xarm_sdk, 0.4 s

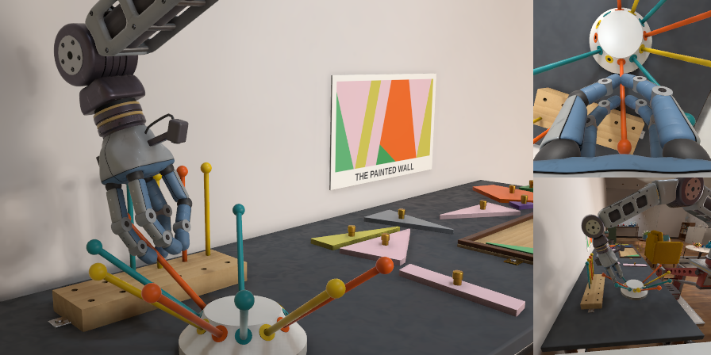R 374 -651 111, -12 36 -92, 94 34 1, 0, tips 18 -8 146, 18 5 146, -18 11 147, -18 -9 147. Base. Camera 758 -49 326, -67 -72 -18, -74 68 0
arm.set_servo_cartesian([374.5, -650.8, 111.4, 179.5, -22.5, 109.9])
arm.set_gripper_position(0)
arm.move_thumb(18.4, -7.9, 145.8)
arm.move_index(18.4, 5.1, 146.1)
arm.move_middle(-18.4, 10.6, 147.2)
arm.move_ring(-18.4, -9.4, 147.1)
base.move(0.0, 0.0, 0.0)

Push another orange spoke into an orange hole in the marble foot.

arm.set_servo_cartesian([371.6, -642.8, 104.9, 179.5, -22.5, 109.9])
arm.move_thumb(18.4, -5.4, 145.1)
arm.move_index(18.4, 1.4, 144.4)
arm.move_middle(-18.4, 3.5, 144.7)
arm.move_ring(-18.4, -2.6, 144.1)
base.move(-0.1, 0.0, 0.0)
